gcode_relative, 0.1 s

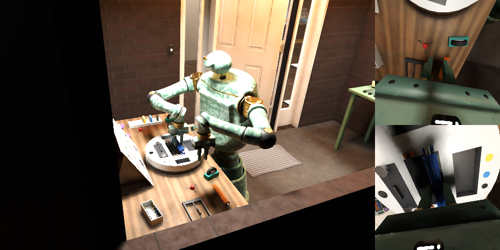R 396 -26 100, 0 0 -100, -97 26 0, 26. L 442 253 179, 0 0 -100, -97 25 0, 24. Base. Camera 1227 1141 1022, -53 -69 -49, -80 60 3

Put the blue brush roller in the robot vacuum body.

T1 G91 G1 X0.7 Y-0.6 Z-3.6 A0.0 B0.0 C0.0 S0.0
